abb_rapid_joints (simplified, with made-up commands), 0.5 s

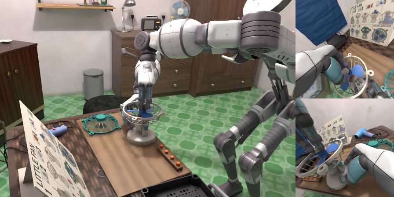R joints 106 52 -90 105 44 -16 101, 803 -43 772, 3 84 -54, 100 -4 0, 27, tips 23 25 153, 23 90 155, 9 54 90. L joints 145 13 -111 87 86 -103 139, 803 5 901, 0 -1 -100, -32 -95 1, 28, tips 21 -34 153, 34 -82 155, 9 -83 154. Torso joints 276. Base. Camera 1246 836 1338, -45 -80 -40, -88 47 5
T_ROB_R: MoveAbsJ [106.3,52.2,-89.7,105.2,44.4,-16.2,100.8], v10, fine, tool0;
T_ROB_R: g_MoveTo 27.4;
T_ROB_R: Set_thumb [22.8,24.6,153.0];
T_ROB_R: Set_index [22.6,90.3,155.0];
T_ROB_R: Set_middle [8.7,54.4,90.2];
T_ROB_L: MoveAbsJ [145.5,13.3,-111.3,87.1,86.4,-102.9,139.4], v10, fine, tool0;
T_ROB_L: g_MoveTo 28.5;
T_ROB_L: Set_thumb [21.0,-33.5,153.2];
T_ROB_L: Set_index [34.1,-82.3,154.5];
T_ROB_L: Set_middle [8.8,-82.5,154.2];
Set_torso [275.8];
Set_base [0.0,0.0,0.0];

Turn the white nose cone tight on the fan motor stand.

T_ROB_R: MoveAbsJ [106.3,51.9,-90.2,104.8,44.7,-16.3,100.7], v10, fine, tool0;
T_ROB_R: g_MoveTo 25.4;
T_ROB_R: Set_thumb [21.5,26.0,153.7];
T_ROB_R: Set_index [22.3,88.7,154.7];
T_ROB_R: Set_middle [8.7,54.5,89.5];
T_ROB_L: MoveAbsJ [144.5,10.3,-111.6,80.7,92.4,-107.9,148.2], v60, fine, tool0;
T_ROB_L: g_MoveTo 28.2;
T_ROB_L: Set_thumb [21.1,-33.5,153.2];
T_ROB_L: Set_index [34.1,-82.6,154.5];
T_ROB_L: Set_middle [8.8,-81.8,154.2];
Set_base [0.1,0.0,0.0];
